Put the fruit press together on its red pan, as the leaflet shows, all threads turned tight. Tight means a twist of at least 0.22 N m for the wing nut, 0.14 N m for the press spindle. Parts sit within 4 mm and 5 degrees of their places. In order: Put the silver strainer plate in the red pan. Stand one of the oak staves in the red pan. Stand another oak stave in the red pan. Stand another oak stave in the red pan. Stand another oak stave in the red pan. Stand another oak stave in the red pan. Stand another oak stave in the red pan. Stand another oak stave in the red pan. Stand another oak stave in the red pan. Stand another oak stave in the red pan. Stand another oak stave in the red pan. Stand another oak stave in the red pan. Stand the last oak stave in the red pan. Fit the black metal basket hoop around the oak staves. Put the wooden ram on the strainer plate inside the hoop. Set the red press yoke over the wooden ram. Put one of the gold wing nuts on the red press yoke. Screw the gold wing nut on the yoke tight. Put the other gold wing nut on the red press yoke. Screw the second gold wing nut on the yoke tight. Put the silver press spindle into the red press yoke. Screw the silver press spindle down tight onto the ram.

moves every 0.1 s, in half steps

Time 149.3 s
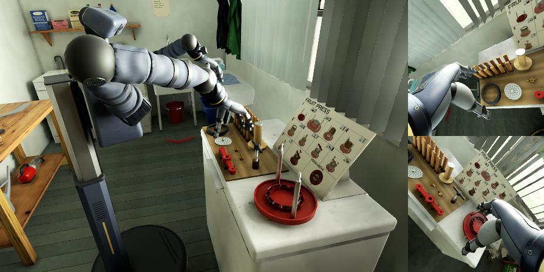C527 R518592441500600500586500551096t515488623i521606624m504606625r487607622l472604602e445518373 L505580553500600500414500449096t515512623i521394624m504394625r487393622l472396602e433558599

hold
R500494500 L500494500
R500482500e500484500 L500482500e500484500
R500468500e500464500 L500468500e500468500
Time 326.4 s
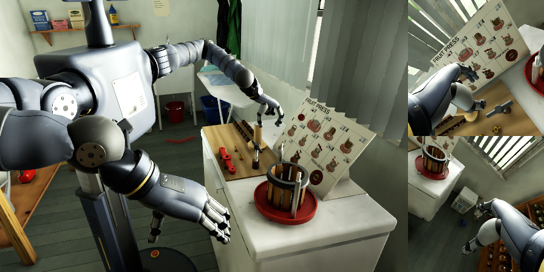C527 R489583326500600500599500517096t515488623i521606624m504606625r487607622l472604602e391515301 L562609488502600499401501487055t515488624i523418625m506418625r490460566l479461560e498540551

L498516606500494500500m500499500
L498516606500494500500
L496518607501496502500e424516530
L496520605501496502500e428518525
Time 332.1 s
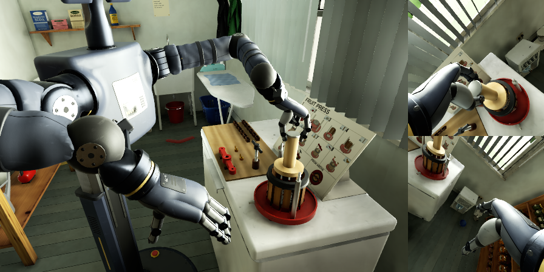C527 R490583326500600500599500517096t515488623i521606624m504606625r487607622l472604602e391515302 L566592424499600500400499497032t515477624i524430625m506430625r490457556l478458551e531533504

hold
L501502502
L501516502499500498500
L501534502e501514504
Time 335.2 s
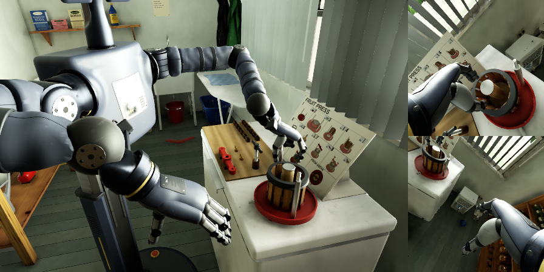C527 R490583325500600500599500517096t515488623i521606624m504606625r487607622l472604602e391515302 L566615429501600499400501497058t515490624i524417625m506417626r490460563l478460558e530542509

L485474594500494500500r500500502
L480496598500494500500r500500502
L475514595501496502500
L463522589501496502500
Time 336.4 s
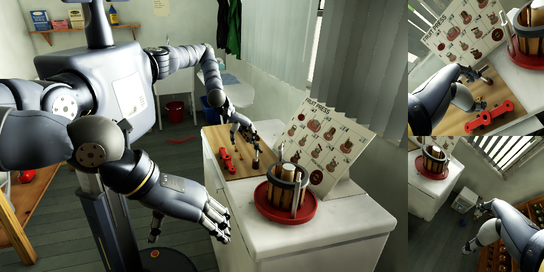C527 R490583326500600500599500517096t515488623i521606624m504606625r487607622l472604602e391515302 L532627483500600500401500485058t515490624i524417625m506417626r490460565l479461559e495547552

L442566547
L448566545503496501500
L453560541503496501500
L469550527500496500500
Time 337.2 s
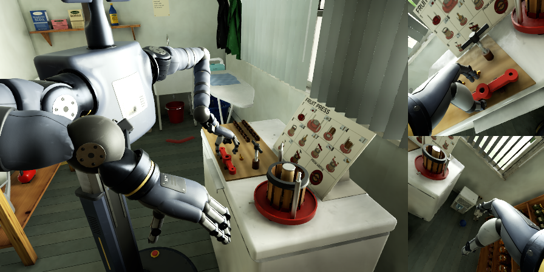C527 R490583326500600500599500517096t515488623i521606624m504606625r487607622l472604602e391515302 L519647494500600500402500480058t515490624i524417625m506417626r490460565l479461559e492550554

hold
hold
L502516499t500495500i500505500m500504500
L502534499m500505500e513522489
L502538499t500495500i500505500m500505500e515522489
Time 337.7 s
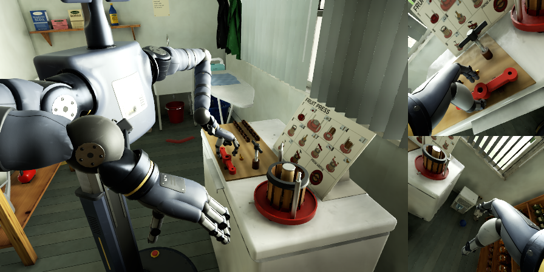C527 R489583326500600500599500517096t515488623i521606624m504606625r487607622l472604602e391515302 L519650494500600500402500480051t515487624i524421625m506420626r490460565l479461559e493553553

L500532500t500496500i500505500m500505500
L500518500t500496500i500505500m500506500
Lt500496500i500505500m500505500
Lt499496500i500505500m500506500
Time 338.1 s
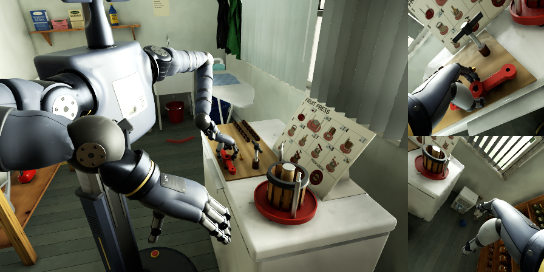C527 R490583326500600500599500517096t515488623i521606624m504606625r487607622l472604602e391515302 L519655494500600500402500480040t516482624i524427625m506426626r490460565l479461559e495555551

Lt499496500i500505500m500506500
Lt500496500i500505500m500506500
Lt500495499i499502499m500503498
Lt501482496i499507498m500507496r500500498l500500498
Lt503471492i498512497m500512495r500500497
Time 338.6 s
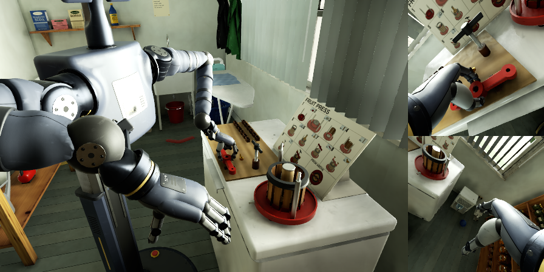C527 R490583326500600500599500517096t515488623i521606624m504606625r487607622l472604602e391515302 L519655494500600500402500480035t515480624i524430625m506430625r491460565l479461559e495555551

Lt503469490i498514496m500514494l501500497
Lt503469490i498515496m500516495r500500497
L502494499i498516496r500500497l501499498
L501476497l500499498
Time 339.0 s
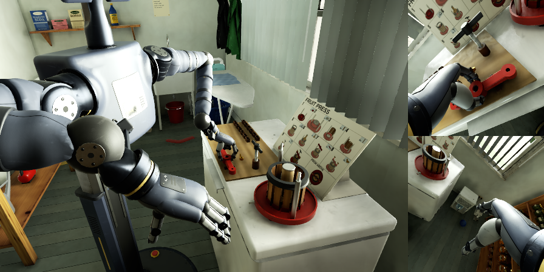C527 R490583326500600500599500517096t515488623i521606624m504606625r487607622l472604602e391515302 L519655494500600500402500480033t516478624i524430625m506430625r491460562l479461556e495555551

L504452492498500501500m499516494r499500497l500500498
L516432471498504501500l500500498
L529418448500506500500r500499497l500499498
L536416433502508499500
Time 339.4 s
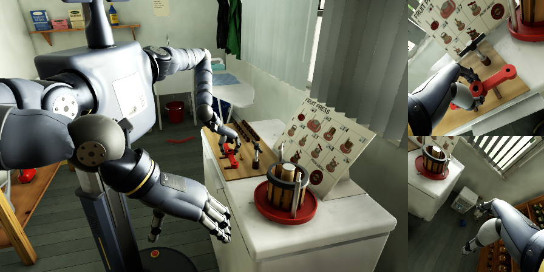C527 R489582326500600500599500517096t515488623i521606624m504606625r487607622l472604602e391515302 L522642489500600500402500482032t516478624i524431625m506430626r490460558l479460553e493551553

L541422427500508500500
L547428427500506500500r499499499l500499498e552492466
L549432426500506500500e559490457
L549434426499506498500e559488450
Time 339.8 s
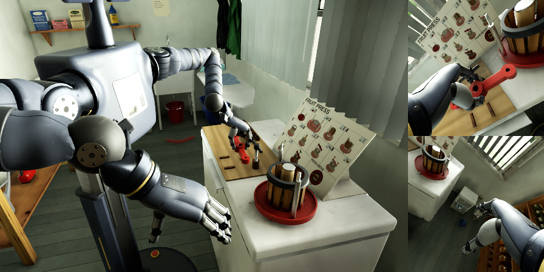C527 R490583326500600500599500517096t515488623i521606624m504606625r487607622l472604602e391515302 L533626472499600500401499488032t516478624i524431625m505430626r490459557l478458551e504550545

L548436424499506498500t502470490r500498499
L552436423500504500500
L552438423500504500500
L554440422
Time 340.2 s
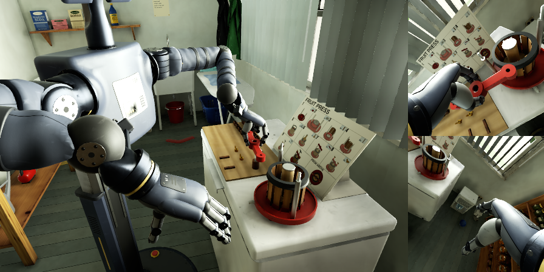C527 R490583326500600500599500517096t515488623i521606624m504606625r487607622l472604602e391515302 L544613456499600500400499491032t515478624i524431625m505430626r490457556l478458551e517547533

L553444421499504498500e548476429
L555450420499504498500e543476428
L556456417499504498500e538484426
L554468418500506500500e534488425
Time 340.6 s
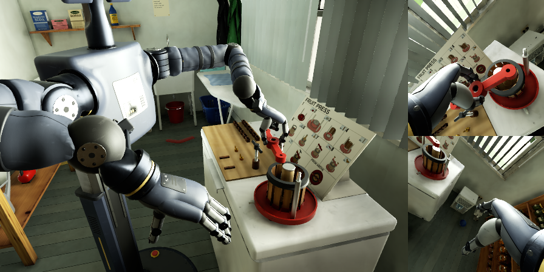C527 R490583326500600500599500517096t515488623i521606624m504606625r487607622l472604602e391515302 L557603438500600500400500494032t515478624i524431625m505430626r490457556l478458551e527543516

L552480423499506498500e527490430
L538496445e517500445
L523506467497502499500e510504467
L508506487
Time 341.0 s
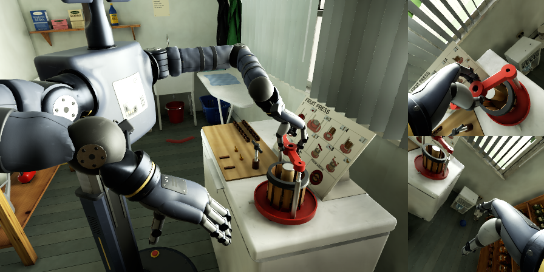C527 R490583325499600500599500517096t515488623i521606624m504606625r487607622l472604602e391515302 L566602424500600500400500497032t515478624i524431625m505430626r490457556l478458551e531542504

hold
L499494503
hold
hold
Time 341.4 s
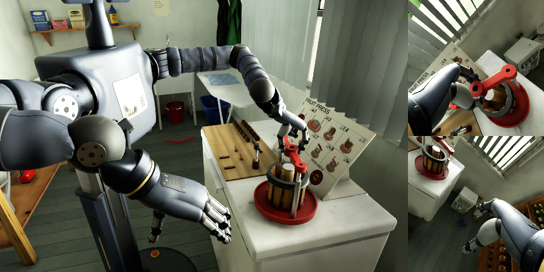C527 R490582326500600500599500517096t515488623i521606624m504606625r487607622l472604602e391515302 L566603424500600500400500498032t515478624i524431625m505430626r490457556l478458551e531543504

L498500501
L498504501502498499500
L497506503
L498506501
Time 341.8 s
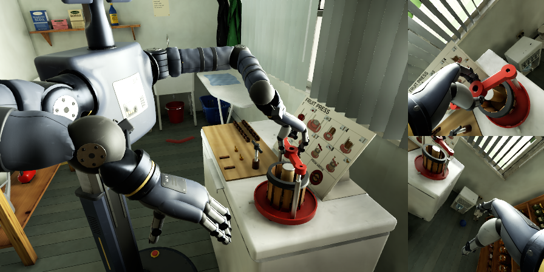C527 R490583326500600500599500517096t515488623i521606624m504606625r487607622l472604602e391515302 L566605424500600500400500497032t515478624i524431625m505430626r490457556l478458551e532543503

L498506501
L498504501
L498506501
L498506501
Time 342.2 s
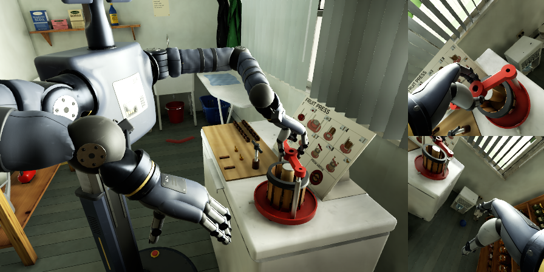C527 R490583326500600500599500517096t515488623i521606624m504606625r487607622l472604602e391515302 L566607424500600500400500497032t515478624i524431625m505430626r490457556l478458551e532545503

L498506501
L498504501
L498506501
L498506501
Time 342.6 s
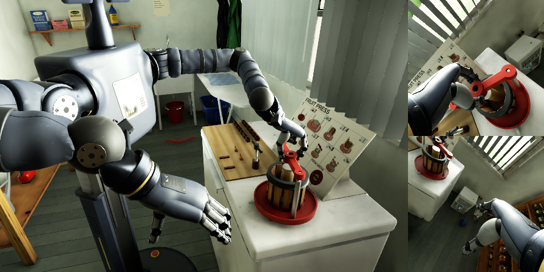C527 R490583326500600500599500517096t515488623i521606624m504606625r487607622l472604602e391515302 L566610424500600500400500497032t515478624i524431625m505430626r490457556l478458551e532546503

L498506501
L498506501
L498506501
L498504501
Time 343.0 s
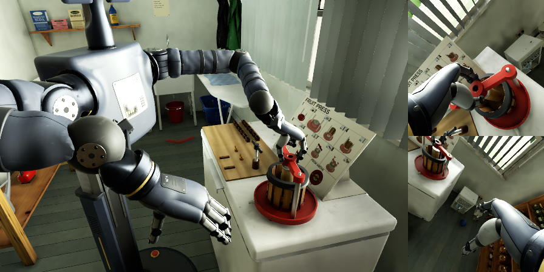C527 R490583326500600500599500517096t515488623i521606624m504606625r487607622l472604602e391515302 L566612424500600500400500497032t515478624i524431625m505430626r490457556l478458551e532547503

L498500501
hold
hold
L500500500t501475493i498513496m500513495
L500504500t500490498i499505499m500505498
